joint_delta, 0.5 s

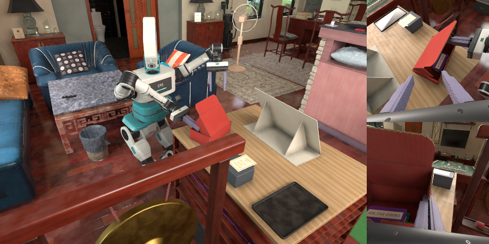R joints 129 17 -134 126 -154 74 132, 575 -77 954, 96 7 -27, 7 -100 -2, 2. L joints 137 48 -104 95 -60 73 -3, 512 154 1099, 42 -40 -81, -76 -64 -8, 72. Torso joints 220. Base. Camera 1313 -899 1680, -61 59 -53, 69 72 0

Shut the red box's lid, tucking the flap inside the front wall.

R501500501497508494496498 L323291618082677634092505 B500500500
